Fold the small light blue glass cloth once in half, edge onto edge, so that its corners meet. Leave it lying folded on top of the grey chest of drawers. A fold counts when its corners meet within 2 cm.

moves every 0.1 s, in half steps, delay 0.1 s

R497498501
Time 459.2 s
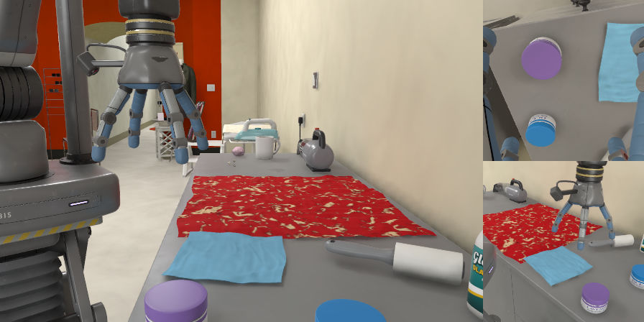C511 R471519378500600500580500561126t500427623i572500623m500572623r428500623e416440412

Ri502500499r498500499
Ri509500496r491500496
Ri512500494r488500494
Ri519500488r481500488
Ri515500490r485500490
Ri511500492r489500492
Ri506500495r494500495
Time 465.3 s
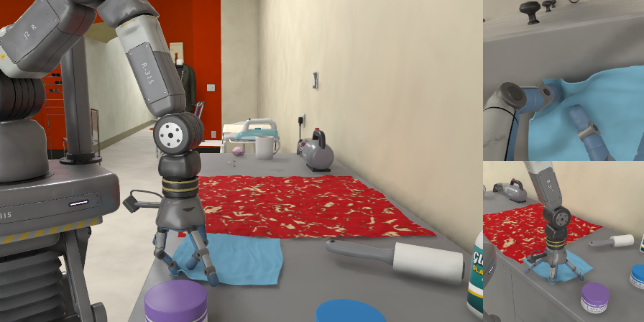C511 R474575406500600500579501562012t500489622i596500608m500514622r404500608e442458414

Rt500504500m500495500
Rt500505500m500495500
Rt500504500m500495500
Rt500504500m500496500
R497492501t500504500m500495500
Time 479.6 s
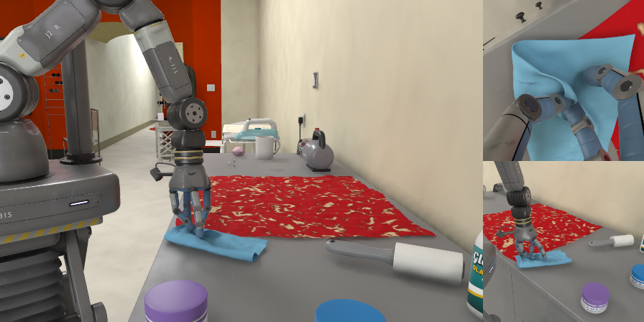C511 R474570443504599486595500532000t500499622i530500626m500508625r426500621e439454441

Ri509500499r495500498
Rr495500498
Ri512500501r496500499
Ri512500500r497500499
Ri512500499
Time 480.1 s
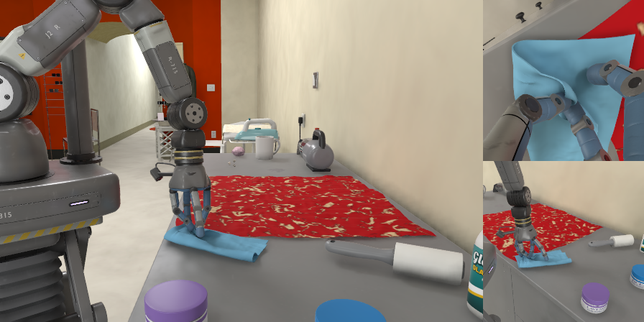C511 R474570443504599486595500532000t500499622i536500624m500508625r419500618e439454441

Ri511500499
hold
hold
hold
hold
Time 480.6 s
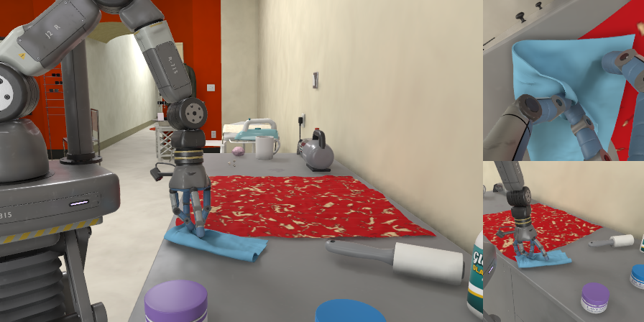C511 R474570443504599486595500532000t500499622i549500624m500508625r417500618e439454441

R497498501495492497500
R497498501489482495500
R497498501486478493500
R497498501484476492500
R497498501484476492500
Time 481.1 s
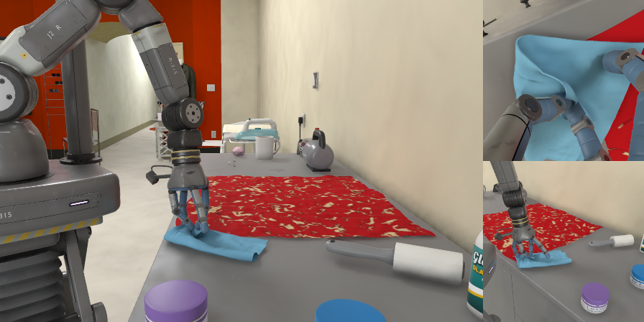C511 R474570443511597479590500544000t500499621i549500624m500508625r417500618e438454444

R496498499484478492500
R496500499486488493500
R496500502488496492500
R495498504487500491500
R495496504485500490500
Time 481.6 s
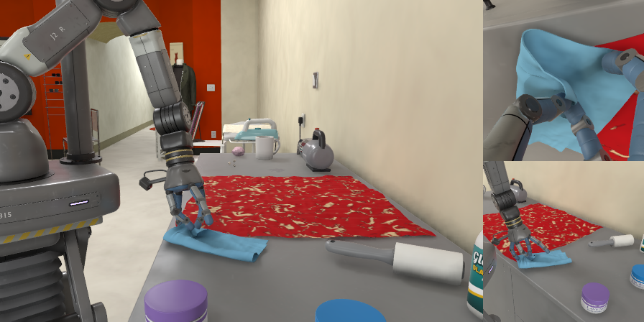C511 R473570443521593468583500555000t500499621i548500623m500508625r417500618e437455449

R497494505482500488500
R497494505480500487500
R494492506480500487500
R494492506480500487500
R494494506480500487500
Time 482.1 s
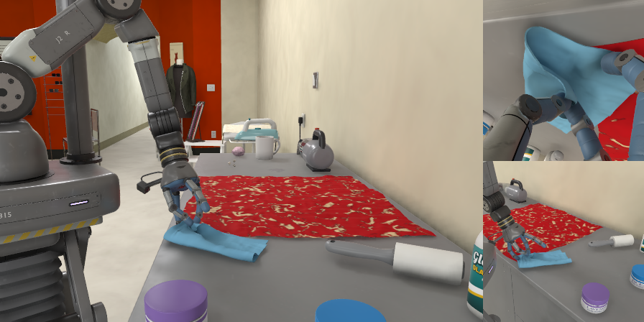C511 R472568445531583454583500556000t500499621i548500623m500508625r417500618e435457456

R493494507482500488500
R494494506487500491500
R496496502490500493500
R497498501
hold
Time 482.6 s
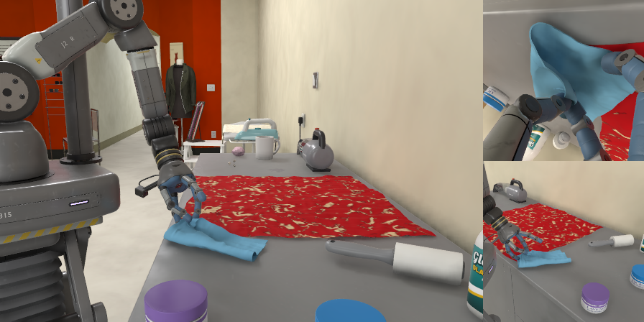C511 R472567446538574444583500556000t500499621i548500623m500508625r417500618e433460463

hold
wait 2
R496498499495506497500
R494496501492510495500
R493496503490512493500
R492496502488514492500
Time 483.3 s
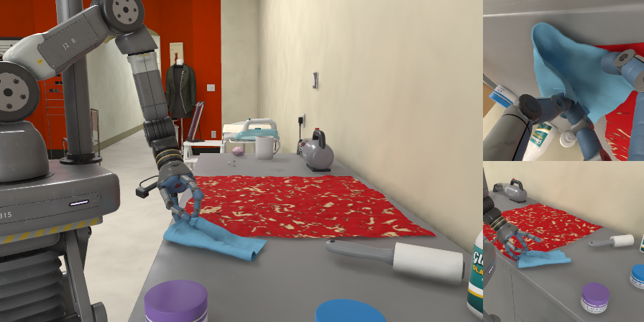C511 R471567446536570439586500552000t500499621i548500623m500509625r417500618e433462465

R493496503486514493500
R493496503486514493500
R493496503489512495500
R496498502495506497500
R498498499498502499500
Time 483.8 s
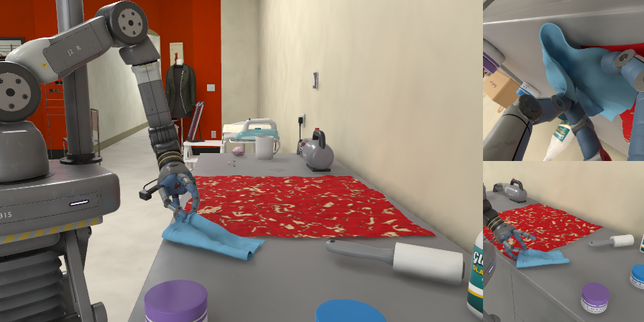C511 R469566447532561427591500541000t500499621i548500623m500508625r417500618e433467470

hold
hold
hold
hold
hold
R499500497
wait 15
R501500496506500502500
R501502491514500507500
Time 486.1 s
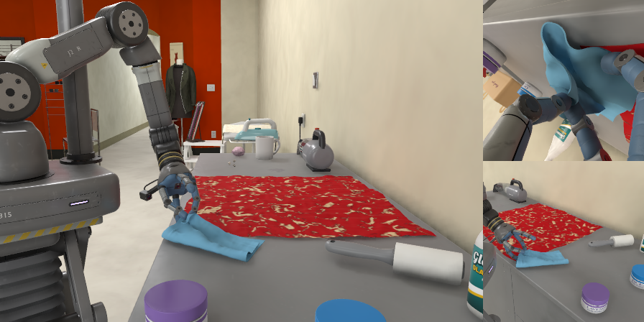C511 R469566447532561428591500540000t500499621i547500623m500509625r417500618e434468470

R500504488524500511500
R502506487530500512500
R502506487535500513500
R500508486536500514500
R499510487535502516500
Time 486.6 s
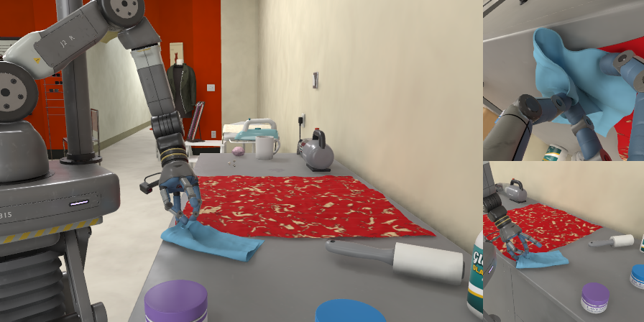C511 R470568445524581446591500540000t500499621i546500623m500508625r417500618e435460461

R500510488533500515500
R504508491528500511500
R501506491524500511500
R499502494528496516500
R499496494533490519500
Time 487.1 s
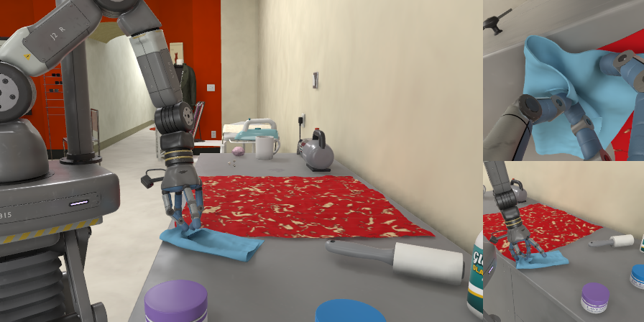C511 R470571443512595472591501541000t500499621i547500623m500508625r417500618e437455448

R502494497531476518500
R501496498530462517500
R502498504525444514500
R503498509518426509500
R503500514509416504500
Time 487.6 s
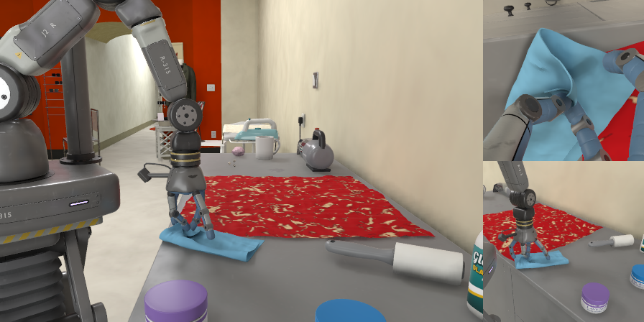C511 R471571443500600499572501570000t500500621i549500624m500509625r417500618e439453438

R502500516504412501500
R502502516503414499500
R500504514501420498500
R501506513501436498500
R502506508501454498500
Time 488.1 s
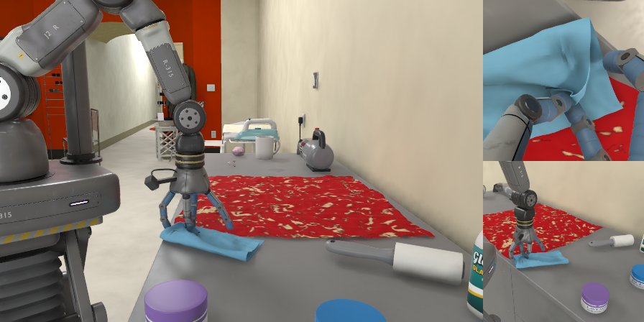C511 R472572447499600502503498600000t500500621i549500624m500508625r417500618e440455438

R499504504500474500500
R497502501500490500500
hold
hold
R493496507500498500500
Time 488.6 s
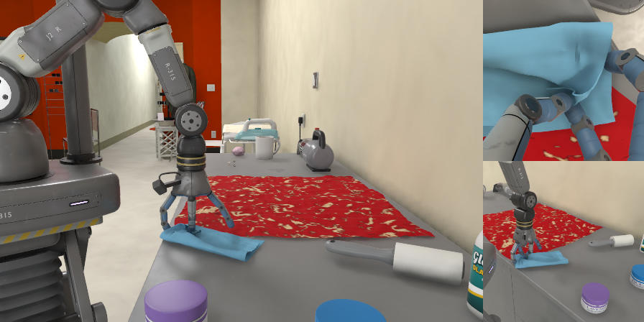C511 R473573448499600502486498599000t500500621i549500624m500509625r417500618e441456439

R490496515498496499500
R492496512
R495498504500498500500
hold
hold
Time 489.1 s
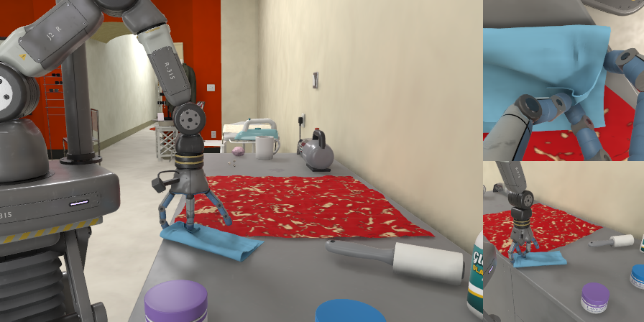C511 R471573450499600501484499599000t500500621i549500624m500509625r417500618e440456441

Rt500512490i510500500m500473480
Rt500491499i509500500m500507500
Ri515500498
Rt500491499i514500497m500507500
Rt500486502i512500497m500507500
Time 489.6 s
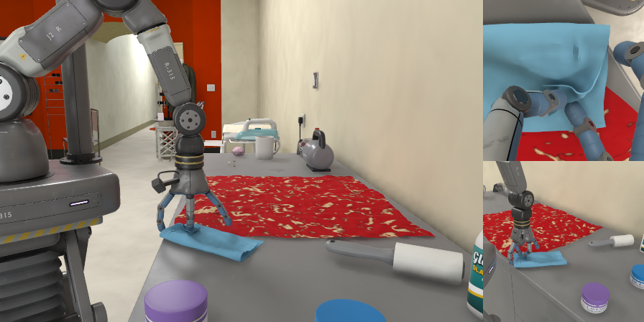C511 R471573450499600501484498599006t500493620i561500623m500512624r417500618e440456441

Rt500484502i509500498m500507499
Rt500483502i506500499m500507499
Rt500482502i505500499m500507499
Rt500485501i505500499m500508499
Ri505500499m500509500
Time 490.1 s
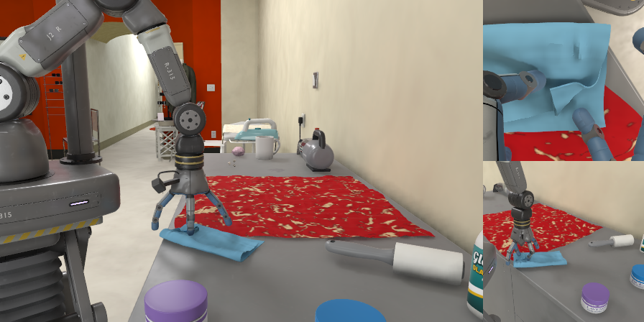C511 R471573450499600501484498599039t500469623i573500620m500521623r417500618e440456441

Ri505500499m500510500
Ri505500499m500511501
Ri505500498m500510500
Ri506500498
Ri504500498m500504500
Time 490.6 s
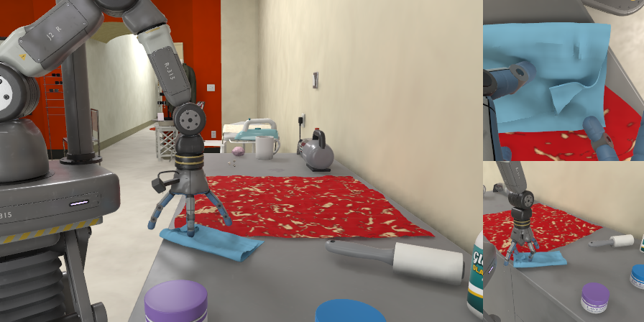C511 R471573450499600501484498599060t500462623i582500618m500535623r417500618e440456441

R497496501
hold
hold
hold
R499502509494494498500i509500493r489500492
R499506516489488498500
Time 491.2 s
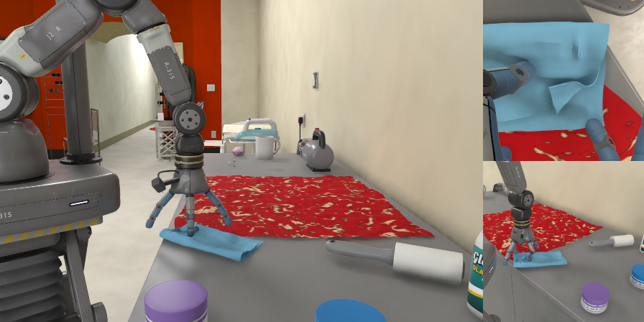C511 R471573450499600501484498599062t500462623i585500617m500538623r417500618e440455441

R498508513
R498508503r495500496
R498504499
Ri501500500r498500499
hold
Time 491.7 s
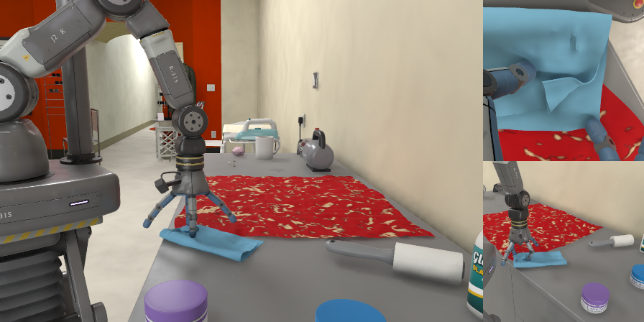C511 R472575453500600497478503598062t500462623i593500610m500538623r406500610e441457444

Ri501500500r498500499
Rt500506500i502500499m500494500
R496500502t500512500m500488500
R497500505t500512500
R497500505498500499500t500512500m500489500
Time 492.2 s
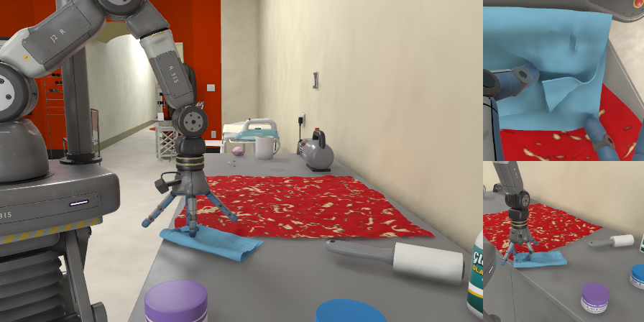C511 R471575453500600497478503598053t500467623i596500609m500534623r403500608e441457444

R497500505t500510500m500489500
R497500505498500499500t500505500m500491501
R497500505t500504500m500496501
R497500505497500501500t500501500
R496500507t500512495i499500500m500486493r501500501
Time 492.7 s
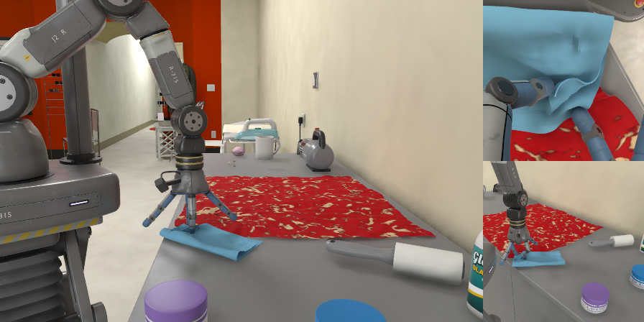C511 R471575455500600496478504598026t500480623i595500610m500519623r404500609e440457445

R496500507498500499500t500520489i497500502m500475485r504500503
R497498505498500499500t500520489i495500504m500475484r507500506
R497496505498500499500t500508496i495500504m500489494
R496496507497500498500t500503500i496500503m500496499r505500504
R496498507t500500501m500499501r506500504
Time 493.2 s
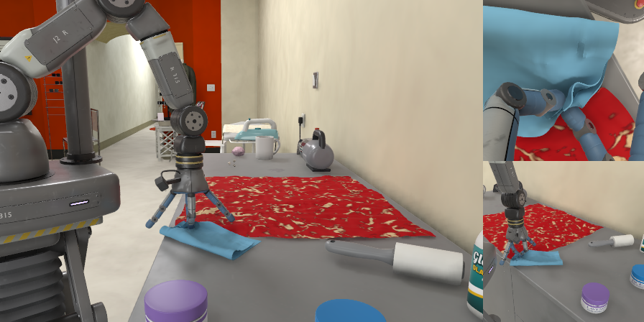C511 R471575456501600494478506597001t500492618i588500615m500507617r409500613e440458447

R497498505497500501500t500500501i498500501m500501502
R498498503497500501500t500500501i499500500m500502502r503500502
Rt500500501i501500499m500503502r503500501
Rt500499501i500500499m500503502r501500500
Ri500500499m500503502r499500499
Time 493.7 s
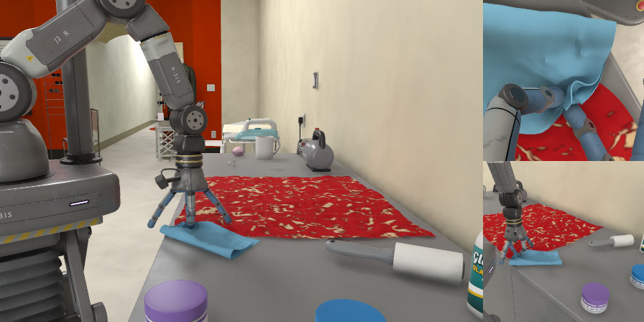C511 R470575458501600492478508597005t500491621i585500617m500509620r416500618e440458449

Rt500499501i502500498r496500497
Rt500499501i505500497m500502501r495500497
Ri505500497r495500497
Ri504500497r495500497
Ri503500498
Ri503500498m500501501r498500498
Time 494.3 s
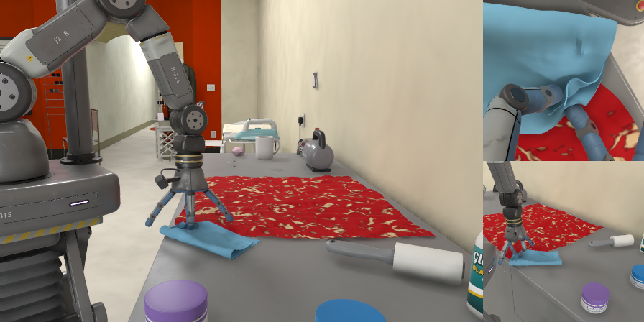C511 R470575458501600492478508597009t500489622i590500613m500512622r409500613e440458449

R496496502504500501500t500497501i503500498m500504501r498500498
R496494507511500502500t500489501i503500498m500510501r497500497
R496494507512500503500t500484501i503500497m500515501r496500496
R497496508511500502500t500486500m500513501r496500497
R497496508509500501500i501500499
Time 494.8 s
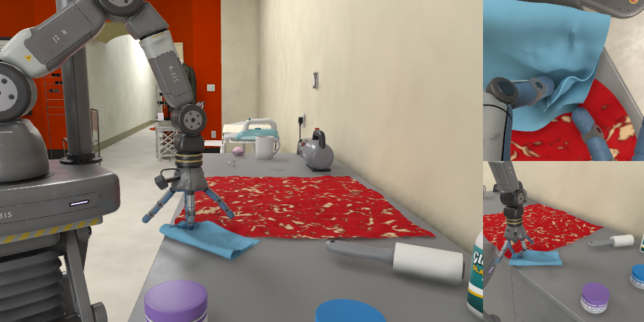C511 R470574459499600498478501598031t500477624i595500610m500522623r406500610e440457447

R497496508507500500500
R496496507504500501500i502500498
R497498505t500499500i503500497
R497498505503500499500i503500497
R496498507
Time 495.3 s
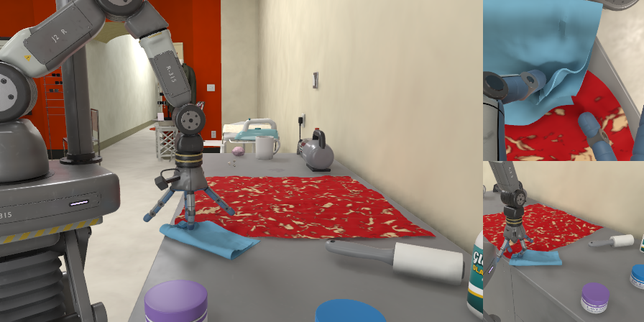C511 R470574461499600503478497598043t500472623i593500611m500528624r403500608e440457447

R497496505502500501500
R497496505502500501500
hold
hold
hold
R501486496t500510500i503500498m500489500
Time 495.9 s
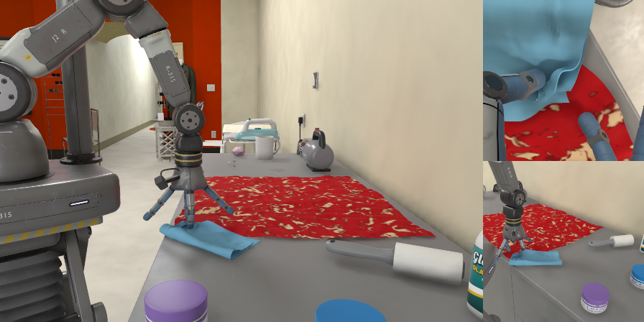C511 R469574462498600505478495597043t500471623i594500611m500528624r403500608e439457447

R502474489t500512500m500487500
R502474482498500499500t500512500
R504480476t500508497i500500499m500488495r501500501
R507486471497500501500t500503499i501500499m500497499
R508490469496500499500t500508496i499500501m500487494r502500501
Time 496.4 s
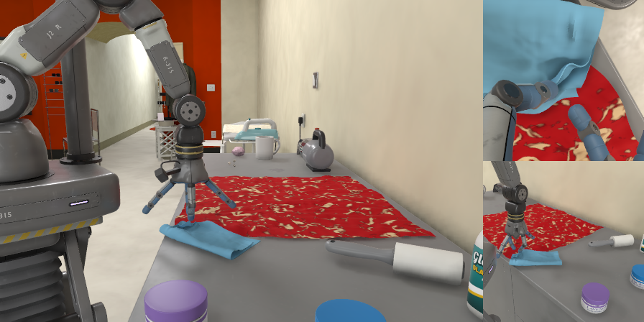C511 R471569458499600504478496598015t500485622i595500609m500513622r404500608e437454444

R507492471t500499501i501500499m500502501r500500499
R505494474t500505498i498500502m500492496r501500500
R502496482t500497502i501500499m500506503r498500499
Rr499500500
Ri501500499r499500500
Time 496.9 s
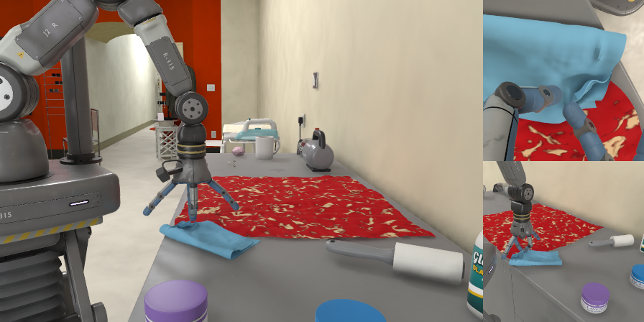C511 R473567452499600502478498598009t500488622i596500609m500510621r404500608e437453441

hold
R498500499
R499506494502500501500
R499514487506500502500
R500522486509500501500
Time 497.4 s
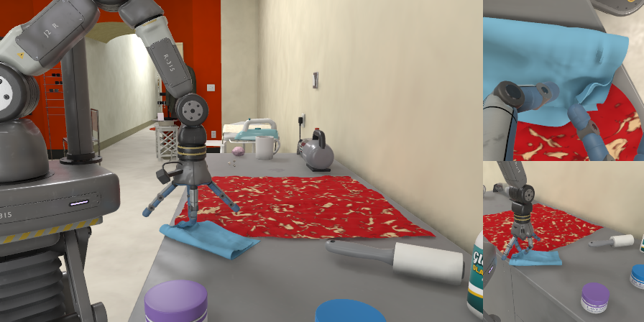C511 R473569451498600503478497598015t500486623i596500608m500514623r404500609e438453440

R499526487507500500500
R499520494
R497514498502500501500
R498506499
R498502499
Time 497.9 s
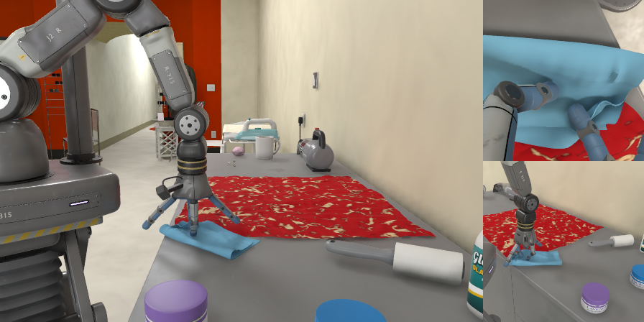C511 R473575449497600508478492597015t500486623i596500608m500514623r404500609e442457438

hold
Rt500499501
Rt500492501m500507500
R497498505498500499500t500477500m500518500
R496498509497500498500t500471499m500520500
R496500509496500499500t500473499
R496500507t500481499m500511500
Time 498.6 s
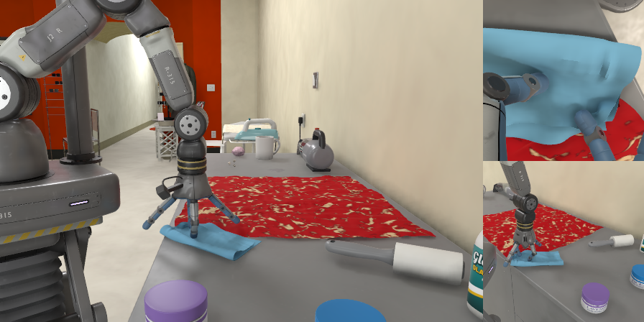C511 R473574450498600506478494597044t500470622i596500608m500527623r404500609e442457439

R497498505m500505500
R497498505t500503500i499500501m500491498
R497498505498500499500t500520498i496500503m500475492r502500502
R496498507t500531494i495500504m500464484r505500504
R496498507t500529491i495500504m500468482r507500506
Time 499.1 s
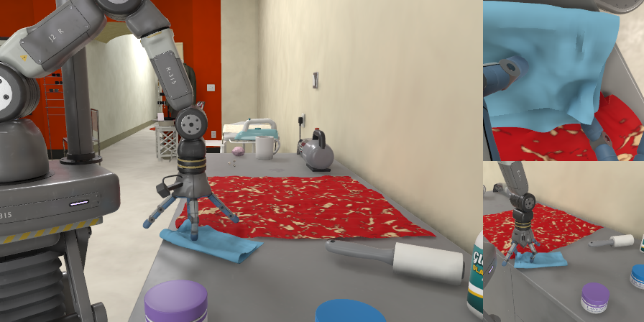C511 R472575452498600504478495598054t500459621i595500609m500527621r404500609e442457441

R497498505t500516496i495500504m500484493
R497498505t500484507i504500497m500531513r496500496
R498498506t500477509m500540516r495500496
R497498508r494500495
Rt500492501m500515502r497500497
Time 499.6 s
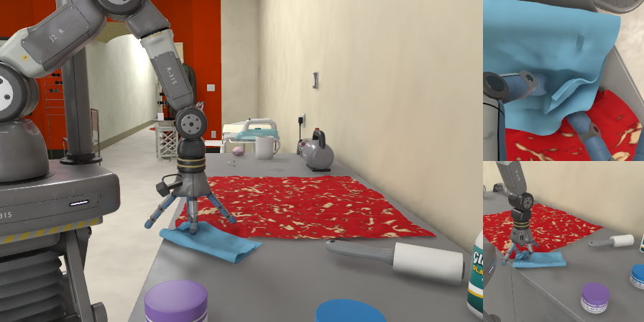C511 R472575454498600504478496598036t500472622i594500611m500522621r408500612e442457442

R496500502t500496500m500503500r497500498
Rt500496499
Rt500496499
hold
hold
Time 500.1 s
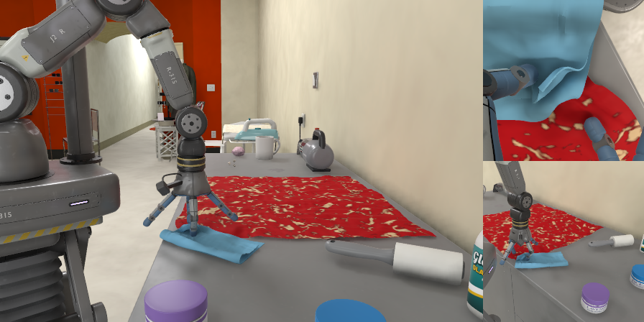C511 R472575455498600504478496598059t500464622i596500609m500536623r405500609e441457443

Rt500499501
R498494499
R499478497t500500501r498500498
R502460494500498500500t500501501
R509442487502496501500
R519436474508492503500
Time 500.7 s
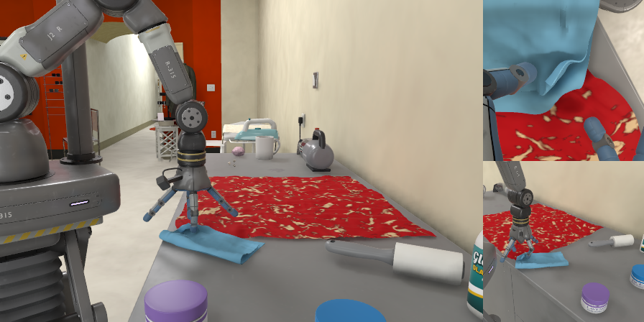C511 R472570454498600504478496597059t500463623i596500609m500536623r405500610e439455441

R541446452514486507500t500501500
R555460433521480509500
R564478425525474509500
R566488421529472510500
R567496419529472510500
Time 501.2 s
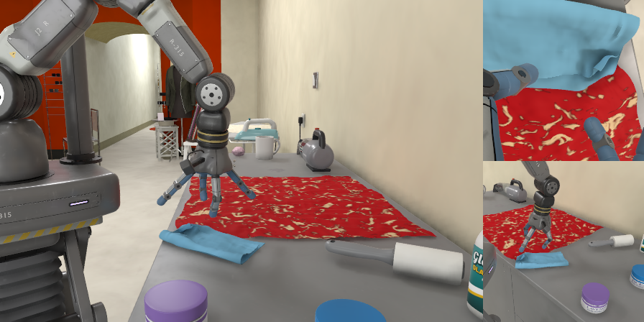C511 R484558441490598518464480591058t500464623i596500609m500536623r405500610e441454429

R565502423529474507500
R560508430526478505500
R554516435521484501500
R543528449513490499500
R530536465507494500500
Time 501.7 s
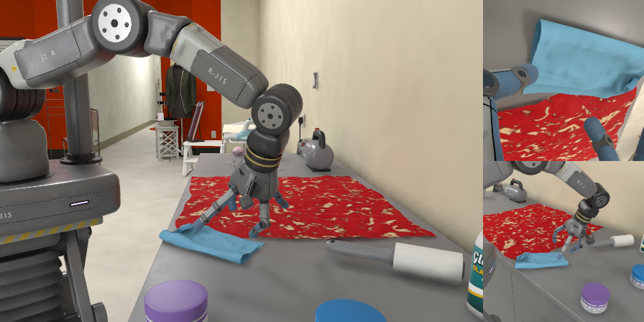C511 R501560421477589538448455573058t500464623i596500609m500536623r405500610e454479413

R515534481
R504526493
R501512498499500497500
hold
hold
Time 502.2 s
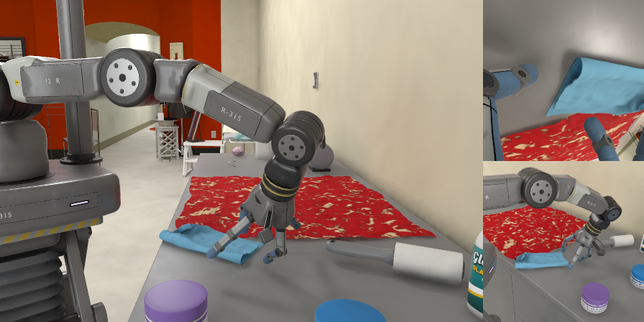C511 R506568416475588541447452570058t500464623i596500609m500536623r405500610e457496409

hold
Rt500512500m500488500r499500499
R494496501
R487498501497494501500t500512500m500488500
R481502500496488502500t500507498i499500501m500489496r499500499
R478508500493486503500t500503500i501500499m500496499r498500498
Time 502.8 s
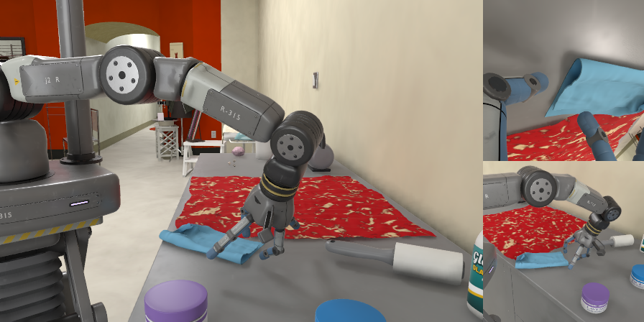C511 R505568416475588540445453569036t500476623i596500609m500525624r406500610e457495409

R477510502493484503500t500509496i498500501m500486494r499500499
R482512502496488502500t500499501i501500499m500502501r498500498
R488512500t500506498i499500501m500492497r499500499
R491510499t500496502i502500499m500506503r497500497
R496508499
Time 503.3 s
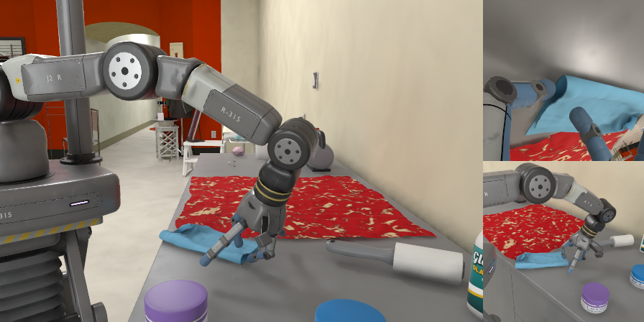C511 R501572416469589533439455565022t500482622i596500609m500517621r407500611e457494411

hold
R496500502t500498501r498500498
Rt500498501
Rt500497501
Rr498500498
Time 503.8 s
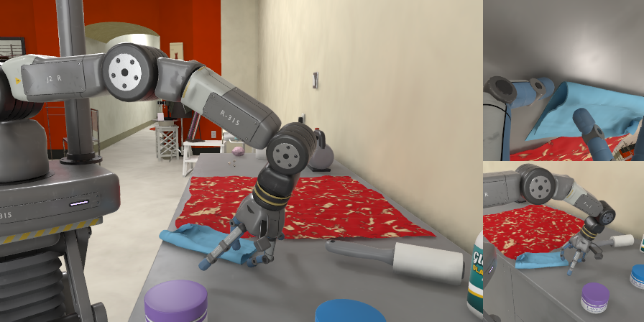C511 R501573415469589533439455565027t500480622i595500609m500521623r408500612e457494411

R495494504
R492490505t500496501r498500498
R490492508t500498501r498500498
R490494508502498501500t500501500r498500498
R489496510
R487498508502496501500
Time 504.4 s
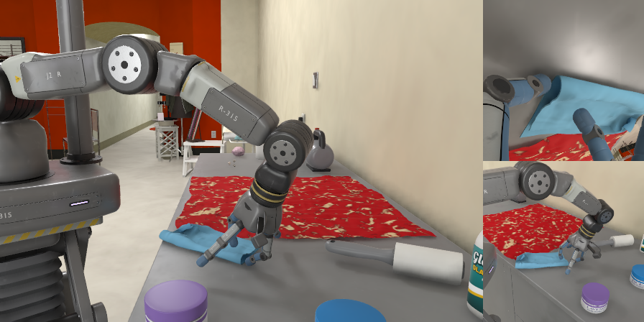C511 R499572417469589533439454564030t500477624i595500609m500521623r409500613e457491412

R487498508r496500497
R487496508500494500500
R489496510500492500500
R489498510500492500500r497500497
R493498507r497500497
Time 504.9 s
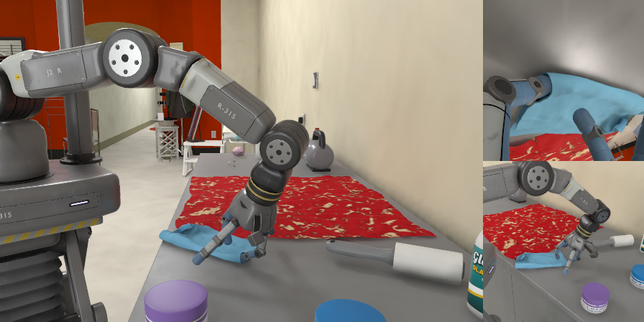C511 R497572419466588533436453561029t500478623i595500609m500521623r407500611e457489413

Rr497500497
hold
hold
R494496506500496500500
R492496512500492500500
R494496517498488499500
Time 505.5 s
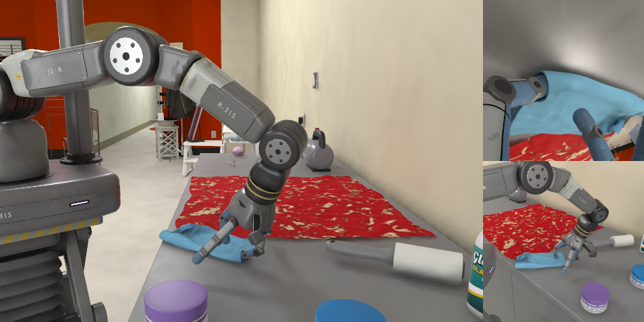C511 R496572420465588532434453559029t500478623i595500609m500521623r407500611e457488414

R497498519498486496500
R500498519498486496500
R501496517498488496500
R501496513496488495500
R501498510496490495500
